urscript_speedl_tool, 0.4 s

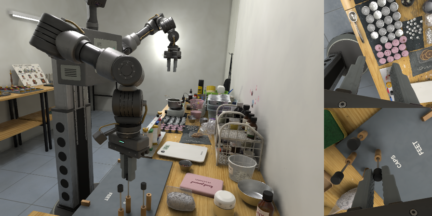R -83 331 549, 0 100 -1, -83 1 56, 14. L 67 91 1442, 0 100 0, 74 0 -67, 40. Base. Camera 461, 1 24 97, 100 -4 0

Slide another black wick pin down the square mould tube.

speedl(in_tool([0.001, 0.000, -0.115, 0.00, 0.00, 0.00]), a=5) # right
rq_move(255) # right
speedl(in_tool([0.000, 0.000, 0.000, 0.00, 0.00, 0.00]), a=5) # left
rq_move(162) # left
set_base([0.000, 0.000, 0.000])
